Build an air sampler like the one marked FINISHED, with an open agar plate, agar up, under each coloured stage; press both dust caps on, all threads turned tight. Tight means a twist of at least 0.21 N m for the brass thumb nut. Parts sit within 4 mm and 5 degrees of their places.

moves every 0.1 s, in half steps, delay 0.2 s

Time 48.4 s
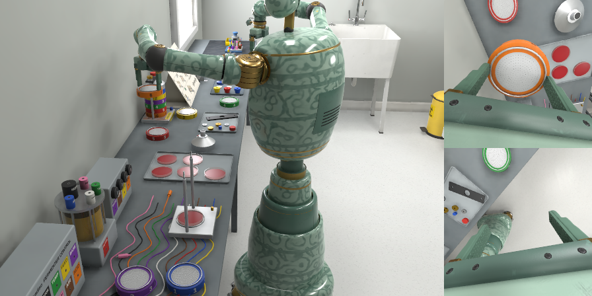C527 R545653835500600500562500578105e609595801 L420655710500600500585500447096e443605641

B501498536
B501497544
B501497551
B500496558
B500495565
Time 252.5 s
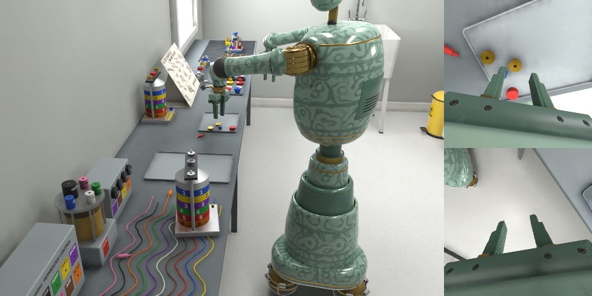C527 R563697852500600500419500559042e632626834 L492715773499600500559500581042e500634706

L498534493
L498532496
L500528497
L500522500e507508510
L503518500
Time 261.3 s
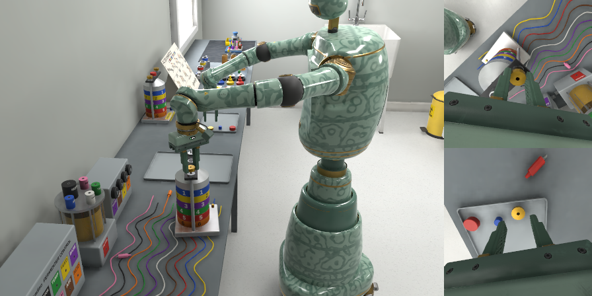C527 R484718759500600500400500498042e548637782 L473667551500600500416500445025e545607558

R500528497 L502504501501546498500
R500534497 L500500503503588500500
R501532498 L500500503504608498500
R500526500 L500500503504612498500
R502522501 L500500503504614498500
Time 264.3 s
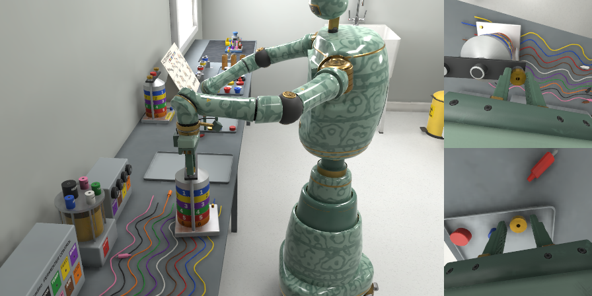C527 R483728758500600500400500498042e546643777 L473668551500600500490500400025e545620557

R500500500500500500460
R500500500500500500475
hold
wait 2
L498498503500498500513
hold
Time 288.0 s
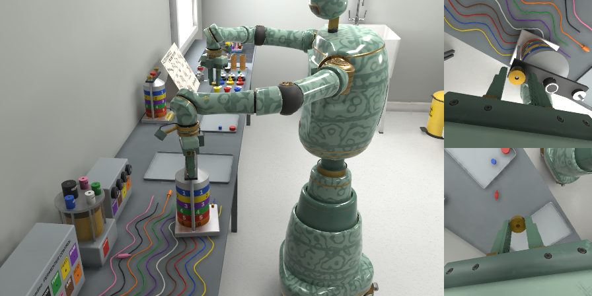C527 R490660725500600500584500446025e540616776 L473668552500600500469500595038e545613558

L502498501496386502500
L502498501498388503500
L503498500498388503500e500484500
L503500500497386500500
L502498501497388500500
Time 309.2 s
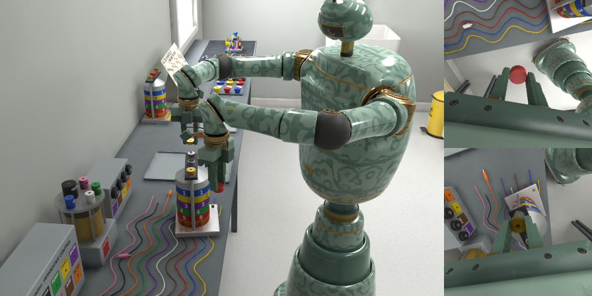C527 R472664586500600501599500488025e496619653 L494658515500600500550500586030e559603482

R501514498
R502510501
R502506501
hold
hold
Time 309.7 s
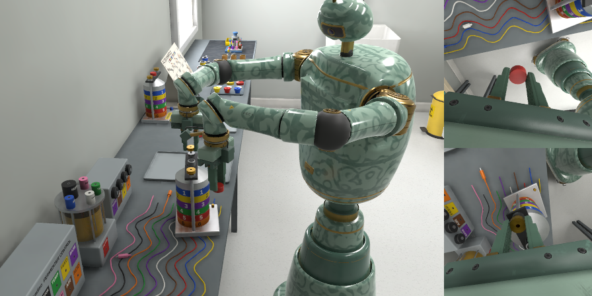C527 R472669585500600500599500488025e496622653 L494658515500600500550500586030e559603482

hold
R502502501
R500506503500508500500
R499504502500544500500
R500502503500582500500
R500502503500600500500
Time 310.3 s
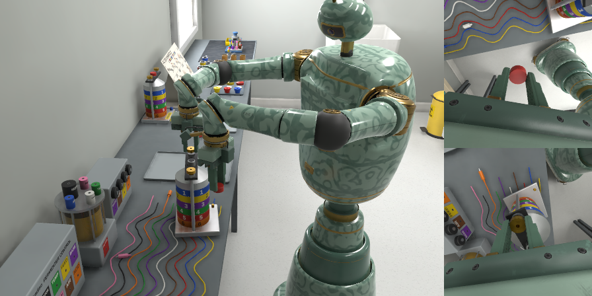C527 R472670585500600500598500482025e496622653 L494658514500600500550500586030e559603482

R500502503501606498500
R500500503500606497500
R499500502500606497500
R500500500500606497500
R500500500501606498500
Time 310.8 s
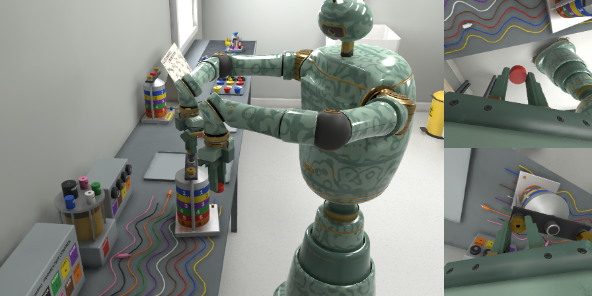C527 R472670585500600500545500411025e496616654 L494658515500600500550500586030e559603482

R500500500501606498500
R502500501500606497500e503468502
R500500500500606497500
R500500500501604498500
R500500500501604498500
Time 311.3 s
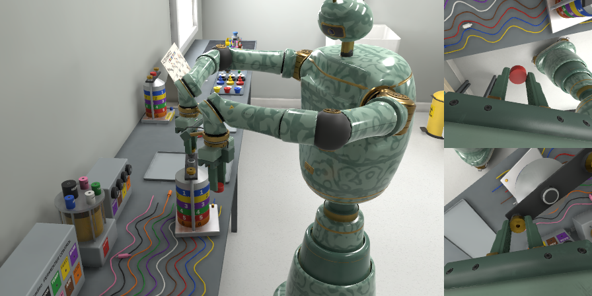C527 R472670585500600500451500413025e497609654 L494658515500600500550500586030e559603482

R500500500501604498500
R501500498501604498500
R501500498500604497500e505464489
R501500498500606497500
R501500498500604497500
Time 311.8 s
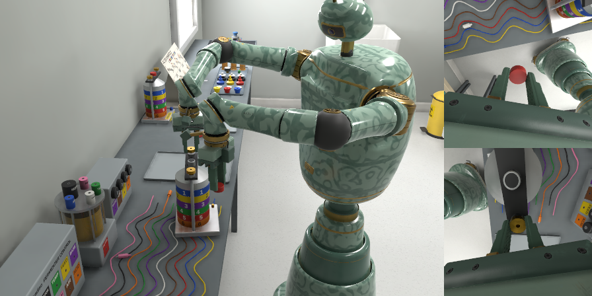C527 R472670586500600500400500491025e498602652 L494658515500600500550500586030e559603482

R500500497500606497500
R500500497500604497500
R500500497500604497500e504486491
R500500497498604499500e501496496
R500498497498606499500e500500500
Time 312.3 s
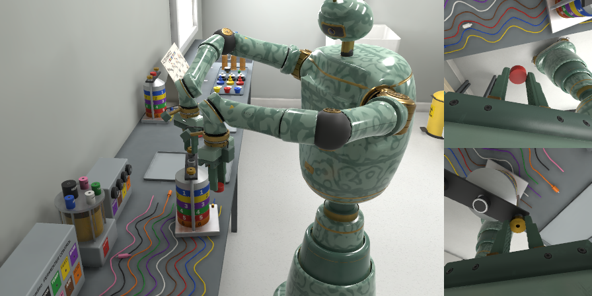C527 R473670586500600501436499577025e500593649 L494658515500600500550500586030e559603482

R500498497498606499500e500500500
R500498497498606499500e497506500
R500498497498604499500
R500500497497604498500e501496498
R500500497498598499500
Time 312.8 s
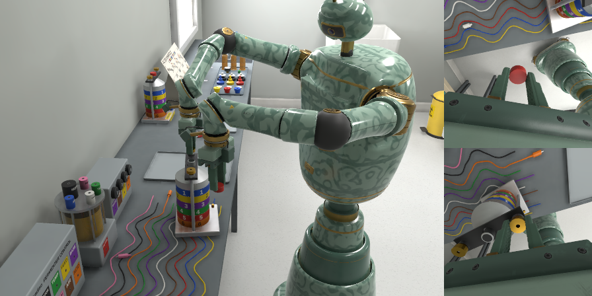C527 R473670586499600501528499596025e500592649 L494658515500600500550500586030e559603482

R500498497498562499500
hold
hold
hold
R500500497498500499513
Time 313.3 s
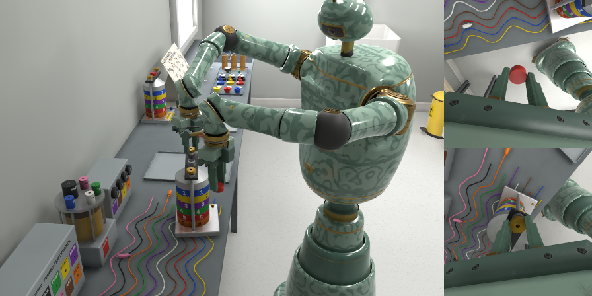C527 R473670586500600501575500566025e501590647 L494658515500600500550500586030e559603482

hold
hold
hold
R502498501499474502500
R502498501499430502500
R502498501500398503500
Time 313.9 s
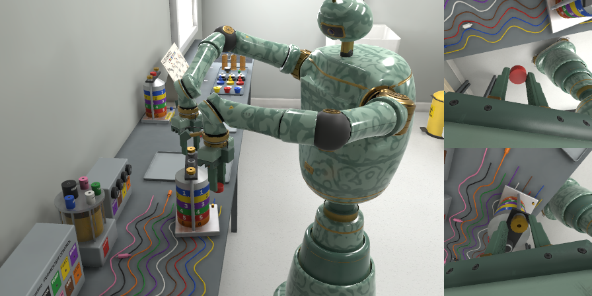C527 R472670585500600500576500565038e501590647 L494658515500600500550500586030e559603482

R500500500500388503500
R502500501502388501500
R500500503502388501500
R502498501500388500500
R502498501500388500500
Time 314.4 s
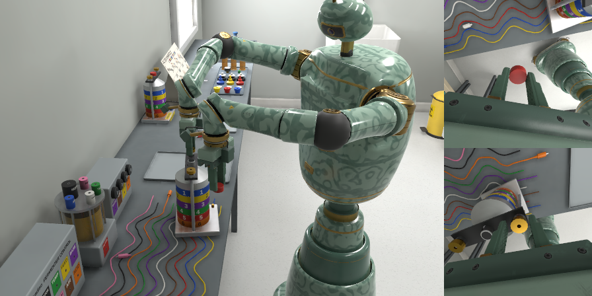C527 R472670585500600500500500600038e498598651 L494658515500600500550500586030e559603482

R502500501499388502500
R502500501499388502500
R500500500500388503500
R500500500500388503500
R502500501499388502500
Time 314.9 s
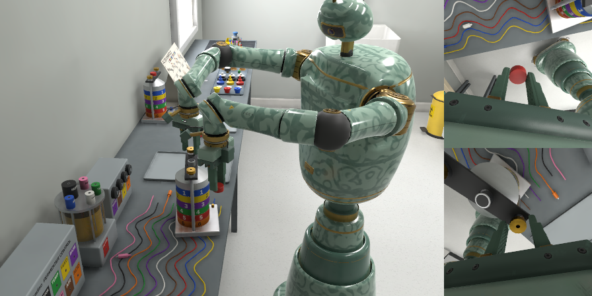C527 R472670585500600500413500550038e497607653 L494658515500600500550500586030e559603482

R502500501500388500500
R502500501500388503500
R502498501500388503500
R502498501499388502500
R502500501500386500500
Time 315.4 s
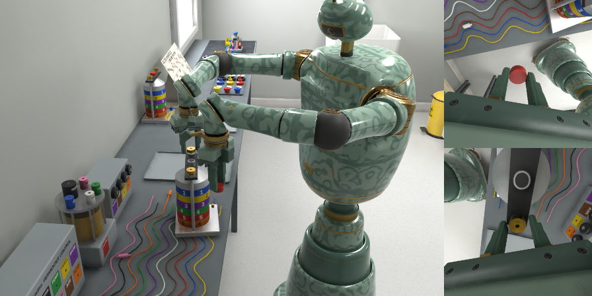C527 R472670585500600500413500451038e496615654 L494658515500600500550500586030e559603482

R502500501499386502500
R500500500499388502500
R502500501500388503500
R502500501500388503500
R502498501499386502500
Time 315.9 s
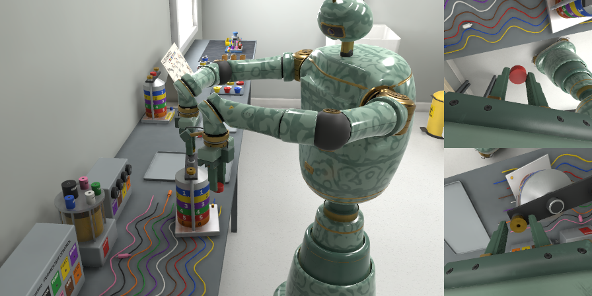C527 R472670585500600500499500400038e496623653 L494658515500600500550500586030e559603482

R502500501500388500500
R503500500500388500500
R501500498499388502500
R502500501499412502500
R502500501500456500500
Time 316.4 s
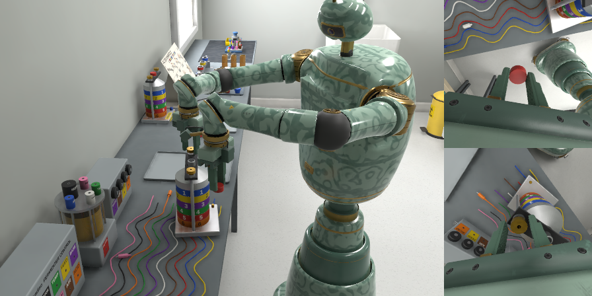C527 R472670585500600500586500449038e497630651 L494658515500600500550500586030e559603482

hold
hold
R502498501500502500474
hold
hold
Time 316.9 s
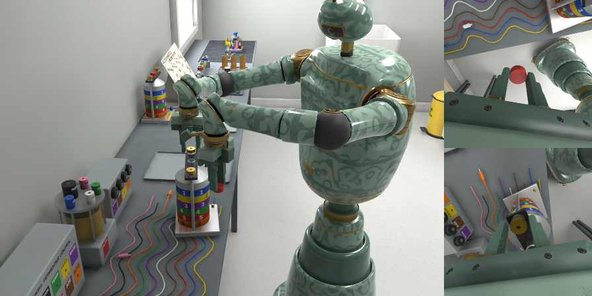C527 R472670585500600500599500487038e498633650 L494658515500600500550500586030e559603482

hold
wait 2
R502498501500546500500
R503498502500592500500
R503498502500612500500
R502498501501614498500
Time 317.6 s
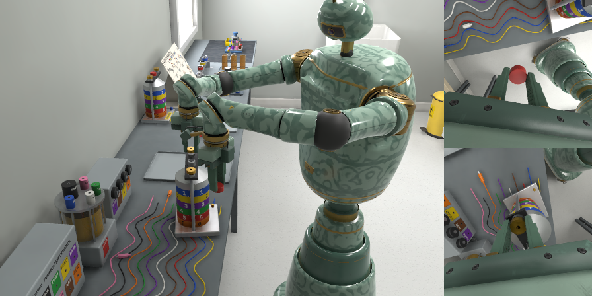C527 R472670585500600500597500474025e498632651 L494658515500600500550500586030e559603482

R502498501501614498500
R502498501501614498500
R502498501501614498500
R502498501501614498500
R502498501501614498500
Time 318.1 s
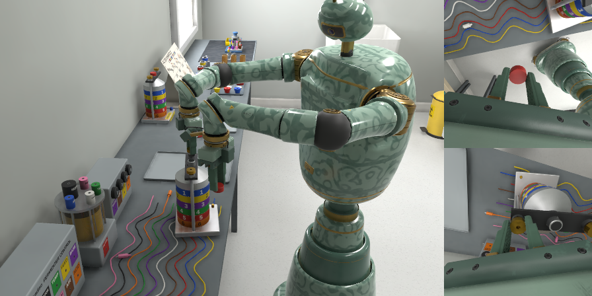C527 R473670585500600500527500404025e497624653 L494658515500600500550500586030e559603482

R502498501501614498500
R499496502500614497500
R499496502500614497500
R499496502501614498500
R499496502501614498500
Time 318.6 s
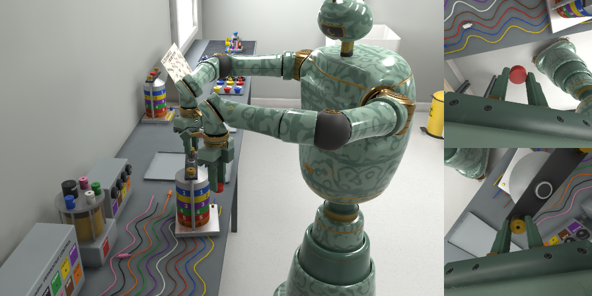C527 R473670585500600500431499428025e496616654 L494658515500600500550500586030e559603482

R499496502500614497500
R499496502500614497500
R500496503500614497500
R500496503500614497500
R500496503500614497500
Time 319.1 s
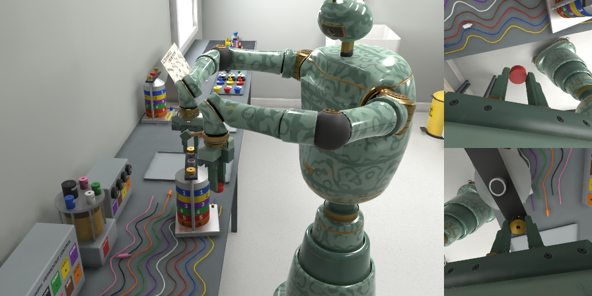C527 R472670585499600500403499524025e497608653 L494658515500600500550500586030e559603482

R500496503500614497500
R500496503500612497500
R500496503500612497500
R500496503500612497500
R500496503500614497500
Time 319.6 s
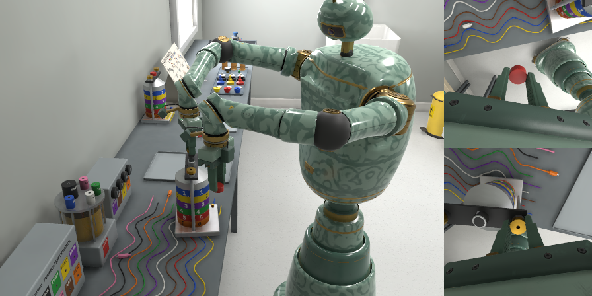C527 R472670585499600500472500596025e498600652 L494658515500600500550500586030e559603482

R500496503498614499500
R500496503498604499500
R500496503500566500500
hold
R500496503500504500500
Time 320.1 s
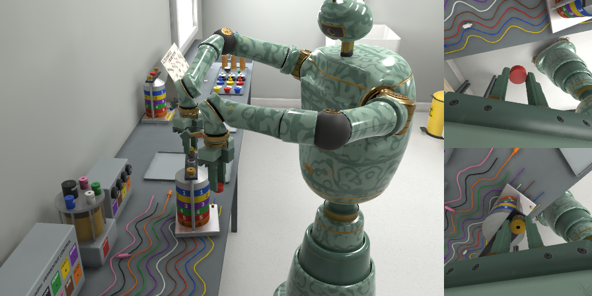C527 R472670586500600500568500574025e500592649 L494658515500600500550500586030e559603482

hold
R500496503500498500513
hold
hold
hold
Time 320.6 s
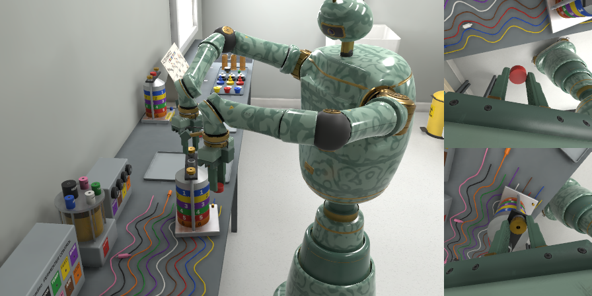C527 R472670586500600500576500566038e500591649 L494658515500600500550500586030e559603482

R501500498500492500500
R501498498500454500500
R502498501502412501500
R502500501500392503500e493524512
R502500501499388502500
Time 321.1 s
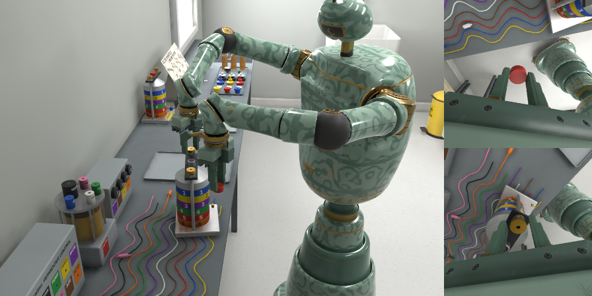C527 R472670586500600500565500576038e500593650 L494658515500600500550500586030e559603482

R502500501500388500500
R502500501502388501500
R500500500500388503500
R501500498499388502500
R503500500500388500500
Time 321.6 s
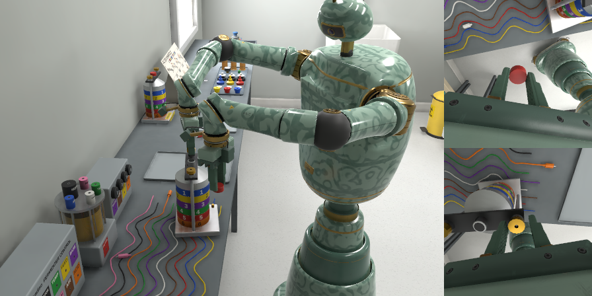C527 R472670586500600500469500595038e498601652 L494658515500600500550500586030e559603482

R502500501500388503500
R502500501500388503500
R502498501499386502500
R500498500500388500500
R500500500502388501500
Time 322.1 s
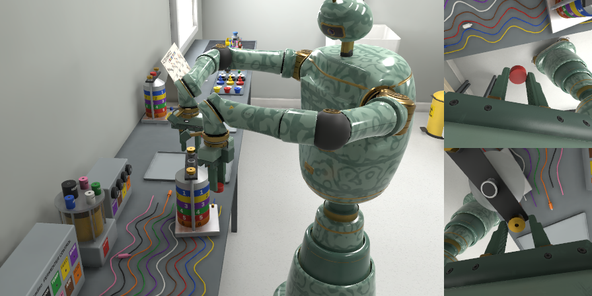C527 R472670586500600500402500521038e496609654 L494658515500600500550500586030e559603482

R501500498500388503500
R503500500499388502500
R502500501499388502500
R502500501499386502500
R503500500499386502500
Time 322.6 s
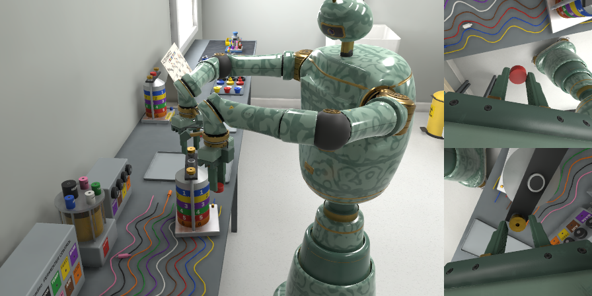C527 R472670586500600500432500427038e496617654 L494658515500600500550500586030e559603482

R503500500500388503500
R500500500500388503500
R500500500500388500500
R502500501500386500500
R503500500499386502500
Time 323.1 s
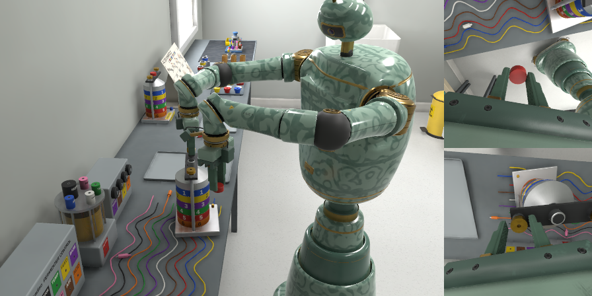C527 R472670585500600500529500404038e497625653 L494658515500600500550500586030e559603482

R503500500499386502500
R503500500499396502500
R500498500500434500500
R500498500
hold
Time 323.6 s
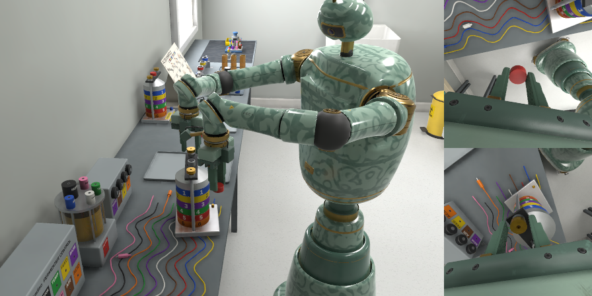C527 R472670585500600500597500476038e498633651 L494658515500600500550500586030e559603482

R502500501500500500474
hold
hold
hold
hold
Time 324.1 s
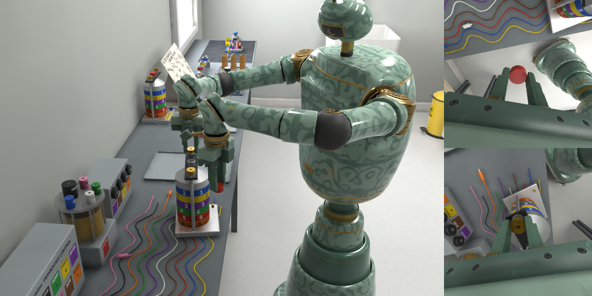C527 R472670585500600500599500487025e498633650 L494658515500600500550500586030e559603482

hold
R502498501500548500500
R500498503500594500500
R500498503500612500500
R500498503501614498500
R502498501501614498500
R502498501501614498500
